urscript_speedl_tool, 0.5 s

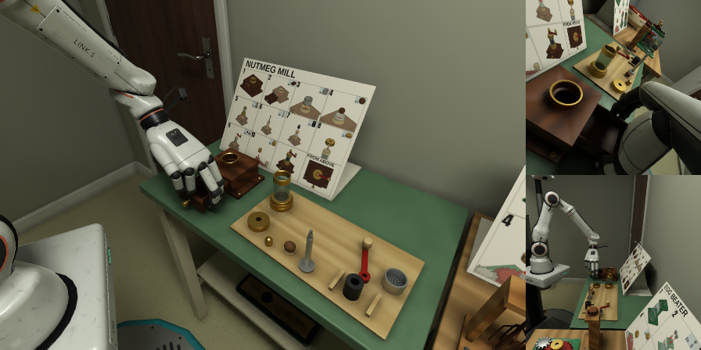R -171 476 549, 2 100 2, 78 0 -62, 74, tips 21 19 177, 34 114 178, 9 114 178, -14 61 79, -31 59 72. Base. Camera 513, -1 61 79, 100 2 0

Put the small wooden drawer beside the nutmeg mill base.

speedl(in_tool([0.005, -0.002, -0.001, 0.00, 0.00, 0.02]), a=5)
rq_move(144)
set_thumb([0.000, 0.000, 0.000])
set_index([0.000, 0.000, 0.000])
set_middle([0.000, 0.000, 0.000])
set_ring([0.000, 0.000, 0.000])
set_little([0.000, 0.000, 0.000])
set_base([0.000, 0.000, 0.000])
